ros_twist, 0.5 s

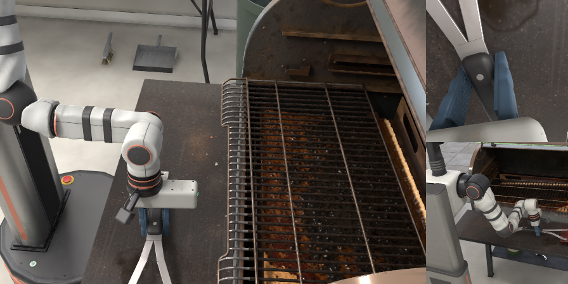R 362 -372 35, 1 -17 -99, -100 -7 0, 32. Camera 506 -912 805, -2 73 -69, 100 7 4

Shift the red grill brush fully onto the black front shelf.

twist: {linear: {x: -0.004, y: -0.001, z: 0.048}, angular: {x: 0.00, y: 0.00, z: 0.00}}
gripper: {position: 0.022}
